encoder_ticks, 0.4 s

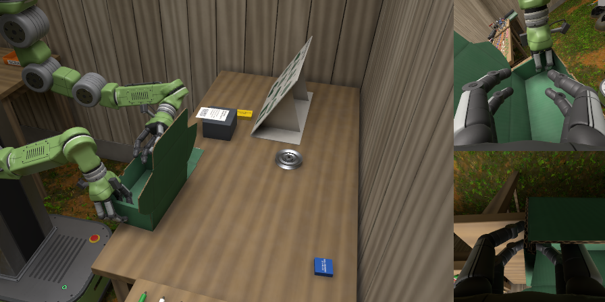R joints -7 -31 74 69 33 -113 -42, 514 -166 809, 34 -3 -94, 9 100 0, 7, tips 18 -12 144, 18 11 143, -18 9 143, -18 -12 144. L joints 3 3 59 38 113 -124 16, 548 -14 922, -6 -93 -36, -81 25 -52, 59, tips 18 37 146, 18 -38 146, -18 -37 147, -18 37 146. Torso joints 621. Base. Camera 973 -842 1640, -17 77 -61, 98 21 0
1972,1691,2891,2837,2422,762,1569,7,18,-12,144,18,11,143,-18,9,143,-18,-12,144,2078,2085,2719,2484,3335,643,2235,59,18,37,146,18,-38,146,-18,-37,147,-18,37,146,621,0,0,2048

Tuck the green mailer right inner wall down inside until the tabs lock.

1973,1694,2890,2833,2424,762,1568,0,18,-10,143,18,8,142,-18,4,142,-18,-3,141,2029,2086,2690,2553,3297,704,2057,60,18,37,146,18,-38,146,-18,-38,147,-18,38,146,621,0,0,2048
